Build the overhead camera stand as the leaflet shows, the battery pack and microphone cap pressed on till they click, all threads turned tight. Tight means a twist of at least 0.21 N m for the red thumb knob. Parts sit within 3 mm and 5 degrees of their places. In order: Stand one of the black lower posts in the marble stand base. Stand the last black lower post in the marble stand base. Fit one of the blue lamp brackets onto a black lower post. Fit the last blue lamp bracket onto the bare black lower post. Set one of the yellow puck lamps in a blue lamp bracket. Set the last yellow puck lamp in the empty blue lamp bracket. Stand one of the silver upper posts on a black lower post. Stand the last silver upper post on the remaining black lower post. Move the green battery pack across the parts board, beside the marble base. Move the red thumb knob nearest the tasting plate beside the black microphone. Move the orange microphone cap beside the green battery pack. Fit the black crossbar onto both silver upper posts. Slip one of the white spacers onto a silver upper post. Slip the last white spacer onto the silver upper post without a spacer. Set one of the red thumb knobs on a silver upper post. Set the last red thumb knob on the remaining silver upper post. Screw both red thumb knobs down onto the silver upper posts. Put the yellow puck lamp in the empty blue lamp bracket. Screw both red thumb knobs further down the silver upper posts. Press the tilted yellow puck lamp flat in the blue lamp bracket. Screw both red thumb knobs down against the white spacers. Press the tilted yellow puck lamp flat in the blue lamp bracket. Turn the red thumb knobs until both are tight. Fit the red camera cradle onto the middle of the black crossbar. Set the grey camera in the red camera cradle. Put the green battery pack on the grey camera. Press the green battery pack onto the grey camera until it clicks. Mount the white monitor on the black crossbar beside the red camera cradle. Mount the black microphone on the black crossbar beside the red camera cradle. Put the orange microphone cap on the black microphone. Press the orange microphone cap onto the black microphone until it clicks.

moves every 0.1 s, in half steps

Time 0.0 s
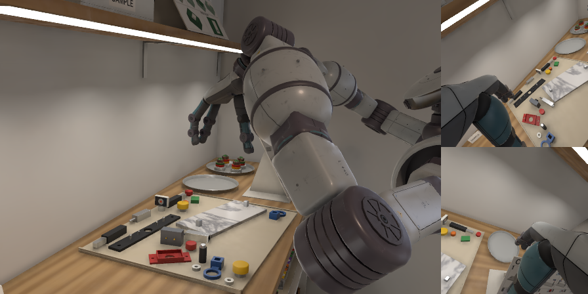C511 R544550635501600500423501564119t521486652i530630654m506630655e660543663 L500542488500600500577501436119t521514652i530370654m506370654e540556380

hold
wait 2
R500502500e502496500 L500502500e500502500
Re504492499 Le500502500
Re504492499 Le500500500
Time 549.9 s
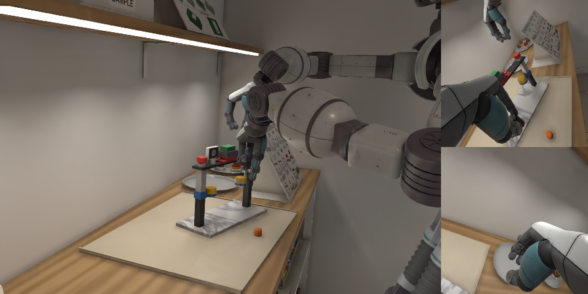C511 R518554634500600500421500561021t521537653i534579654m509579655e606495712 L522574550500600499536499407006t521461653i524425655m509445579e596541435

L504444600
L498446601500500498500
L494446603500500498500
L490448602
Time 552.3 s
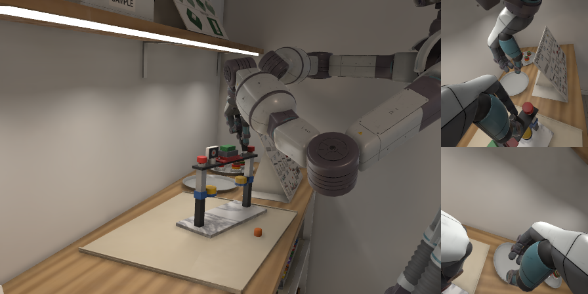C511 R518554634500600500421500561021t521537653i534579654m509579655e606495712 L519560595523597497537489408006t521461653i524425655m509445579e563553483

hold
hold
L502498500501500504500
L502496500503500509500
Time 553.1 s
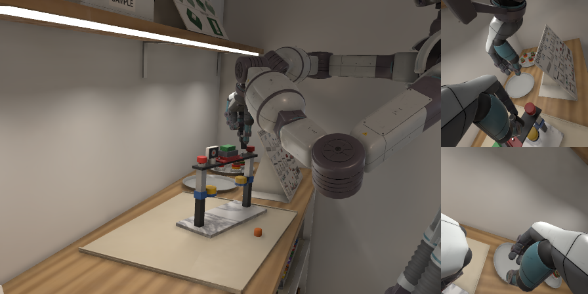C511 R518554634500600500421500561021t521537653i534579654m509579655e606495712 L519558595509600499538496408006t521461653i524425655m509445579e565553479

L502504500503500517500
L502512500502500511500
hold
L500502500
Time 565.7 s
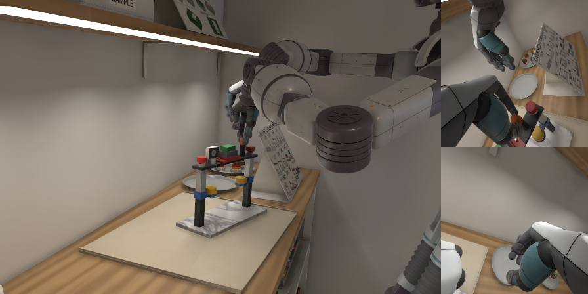C511 R518547634500600500421500561021t521537653i534579654m509579655e607492712 L519558595496600501536502407010t522463653i524423655m509444579e562535466

L500502500
Lt500501500
L500500500t500501500i500499500
L500486500t500503500i500497500
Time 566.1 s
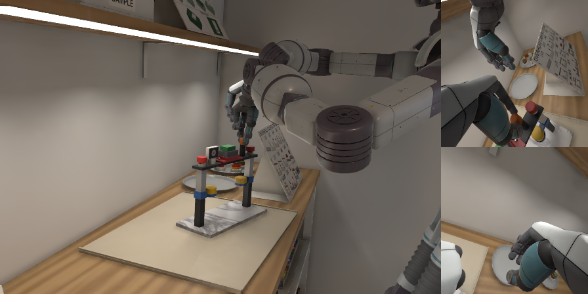C511 R518547634500600500421500561021t521537653i534579654m509579655e607492712 L519558595497600501536502407012t522465653i524422655m509444579e562535466

L500474500t501492498i501507498m500502514
L498470502500500498500t502472491i504527490m500502511
L498478502499500496500t505456481i508542479m500500504
L500488500499500496500t499507503i499492503m500499504
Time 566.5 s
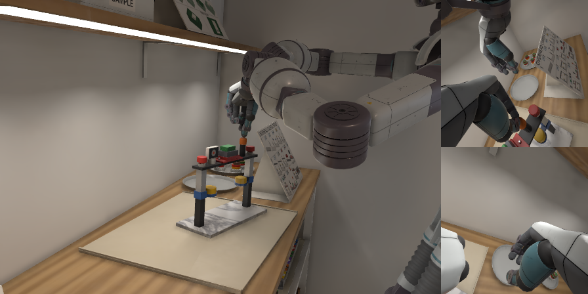C511 R518547634500600500421500561021t521537653i534579654m509579655e607492712 L519553595498600500536501407000t522450649i526436650m509446588e561533467

Lt499509504i498490505
L500500500t499506503i498492504
Lt500499501i500500501
Lt501491498i501509497
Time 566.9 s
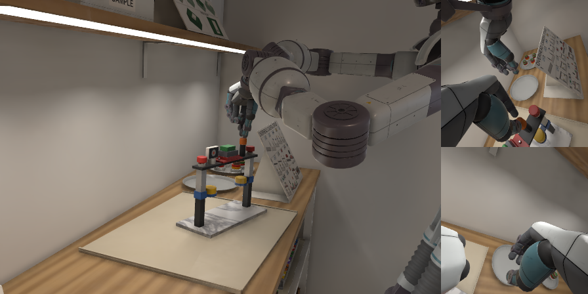C511 R518547634500600500421500561021t521537653i534579654m509579655e607492712 L519553595499600500536501407000t521456653i524429655m509445593e560533468

Lt503472489i505527488m500500497
Lt500500501i500499501m500501500
Lt500503501i499496501m500500497
Lt500504501i499496501m500500496
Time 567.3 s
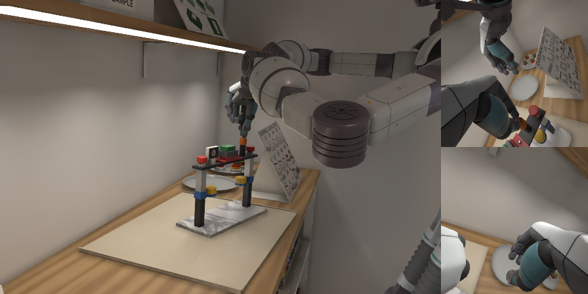C511 R518547634500600500421500561021t521537653i534579654m509579655e607492712 L519553595499600500536501407000t522452652i525432654m509446590e560533468

Lt500504501i499496501m500500502
Lt501488497i502511497m500500502
Lt503473489i505526489m500500498
Lt504466484i506532483
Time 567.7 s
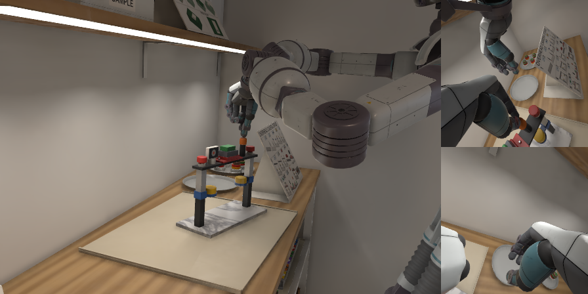C511 R518547634500600500421500561021t521537653i534579654m509579655e607492712 L519553595499600500536501407000t521448651i525435653m509446589e560533468

Lt500505501i499494502m500500503
Lt501504501i500496502m500500503
L500502500i500496501m500500499
L500506500t500504501i500497501m500500501
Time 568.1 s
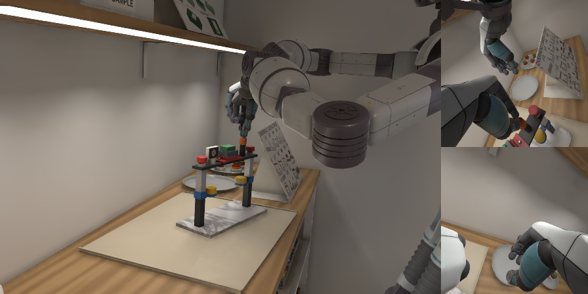C511 R518547634500600500421500561021t521537653i534579654m509579655e607492712 L519553595499600500536501407000t522452652i525431654m509446590e560533468

L500516500
L500524500m500500503
L500528500
L500536498t500501501i499501500
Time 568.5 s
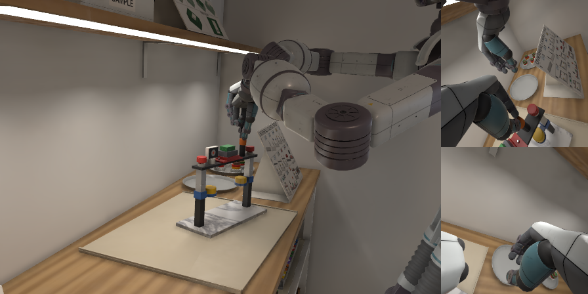C511 R519547634500600500421500561021t521537653i534579654m509579655e607492712 L519555595498600501536502407000t521453652i525429655m509446593e561534467

L498544500
L498552500t501501502i499502500
L496554499t502502502i500503499
L496552499
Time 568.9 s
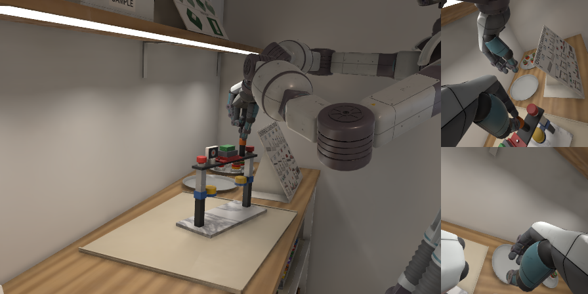C511 R519547633500600500421500561021t521537653i534579654m509579655e607492712 L519555595497600501536502407000t519451652i524427656m509446593e562534467

L496540499t503504502i500504499
L496524499t504505502i501505498
L496506501i501506498
L496488501t504505502
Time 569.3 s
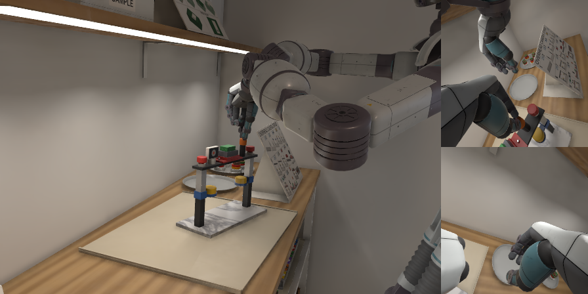C511 R518548634500600500421500561021t521537653i534579654m509579655e606492713 L519555595499600500536500407000t522454653i525431654m509446593e561534468

L498478500
L500474498500500500500i500500501
L502482498t499499499i500498501
Lt498497499i500498501
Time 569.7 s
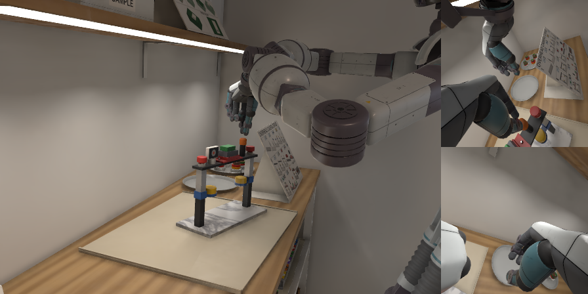C511 R518547634500600500421500561021t521537653i534579654m509579655e607492713 L519550595499600500536500407000t523456654i525431655m509446593e560532468

hold
hold
hold
hold
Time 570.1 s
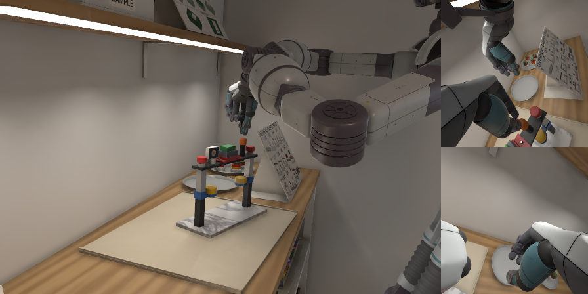C511 R518547634500600500421500561021t521537653i534579654m509579655e607492712 L519551595499600500536500407000t522454654i525430655m509446593e560532468

hold
hold
L500504500
hold
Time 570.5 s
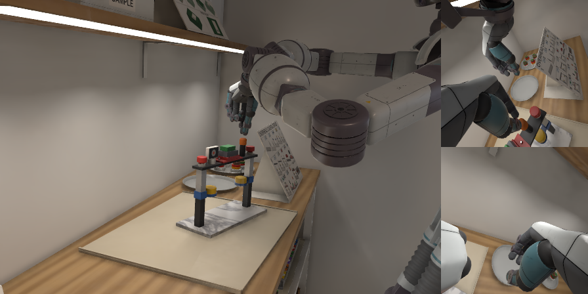C511 R518547634500600500421500561021t521537653i534579654m509579655e607492712 L519551595499600500536500407000t522454654i525430655m509446593e560532468

hold
hold
R500488500t500496500i500504500m500504500 L499498494t499503500i499497500
R500478500t500492500i500507500m500508500e500484500 L496494487t500506500i499493500
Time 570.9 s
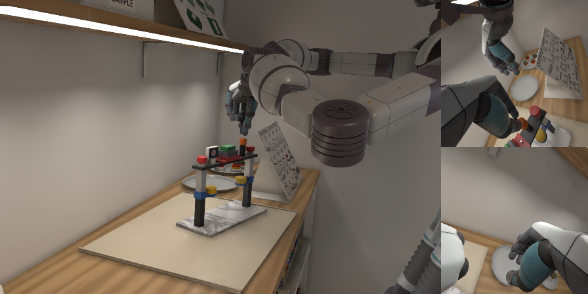C511 R518545634500600500421500561026t521535653i534581654m509581655e607491712 L519550594499600500536500407000t522455654i524429655m509446593e560532468

R500492500t500490500i500510500m500510500e500490500 L494488479t500509500i499490500
R500518500t500491500i500508500m500508500e500506500 L491486472t500511500i499489500
R500522500t500495500 L488482465t500511500i499489500
R500508500 L487476461t500511500i499489500
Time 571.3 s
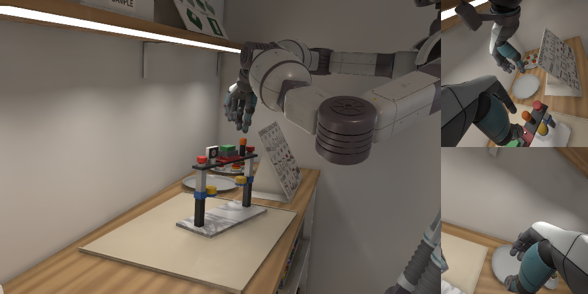C511 R518547634500600500421500561044t521526653i534590654m509590655e607491712 L517547588499600500536501407017t522468654i523415655m509446593e562530464

L484470452t500509500i499492500e514472466
L483468448
L485470450
L485476457
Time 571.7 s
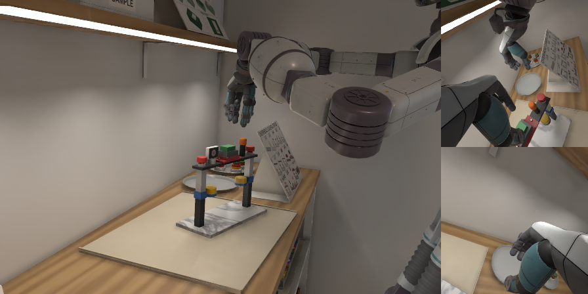C511 R518547634500600500421500561045t521525653i534591654m509591655e607491712 L514540578499600500536501407027t521475654i522409655m509446593e565525457

L486478463
L489480472
L492488478
L495492485
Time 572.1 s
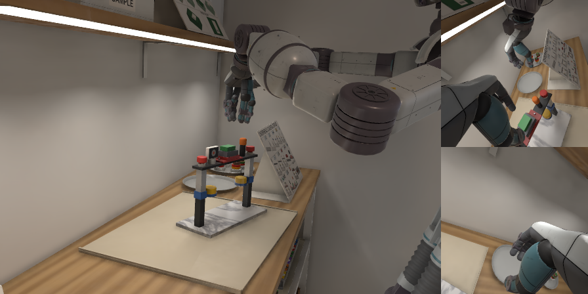C511 R518547634500600500421500561045t521525653i534591654m509591655e607491712 L511536572499600500536501407027t521475654i522409655m509446593e567522453

L497494491
hold
hold
hold
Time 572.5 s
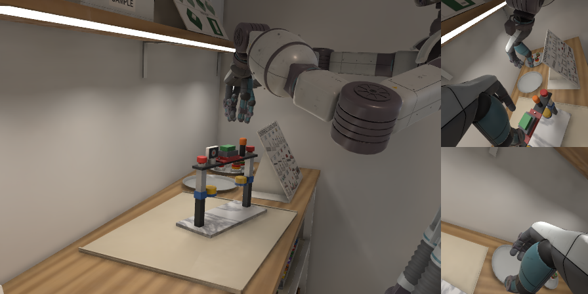C511 R518547634500600500421500561045t521525653i534591654m509591655e607491712 L511536571499600500536500407027t521475654i522409655m509446593e567522453

hold
hold
hold
hold
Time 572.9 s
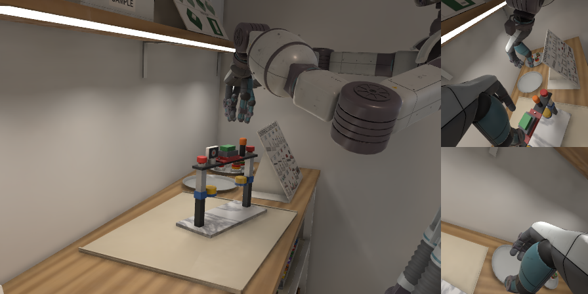C511 R518547634500600500421500561045t521525653i534591654m509591655e607491712 L511536571499600500536500407027t521475654i522409655m509446593e567522453

hold
hold
hold
hold
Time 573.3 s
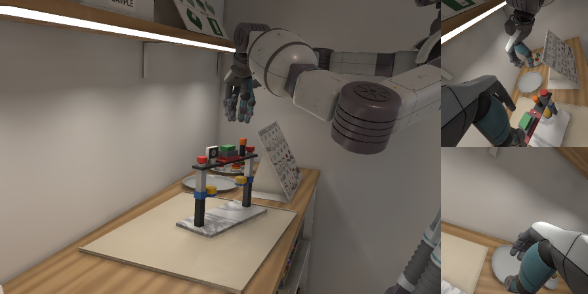C511 R518547634500600500421500561045t521525653i534591654m509591655e607491712 L511536571499600500536500407027t521475654i522409655m509446593e567522453

done
